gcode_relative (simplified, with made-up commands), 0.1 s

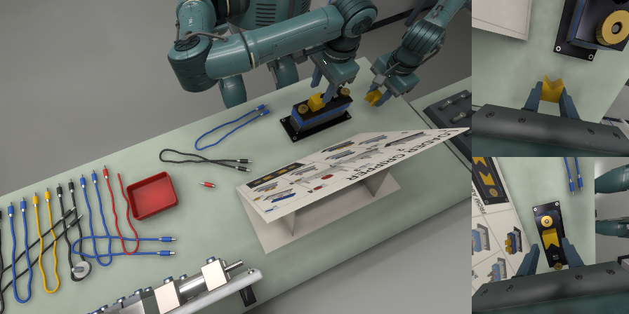R 394 -31 160, 0 1 -100, -100 -1 0, 45. L 429 168 64, 0 0 -100, -100 -1 0, 31. Base. Camera 693 -380 667, -39 13 -91, 40 92 -4

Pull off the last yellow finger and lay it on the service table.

T1 G91 G1 X-0.3 Y-0.8 Z-10.6
T2 G91 G1 X-0.1 Y0.0 Z-13.2 A0.0 B0.0 C0.0 S0.0
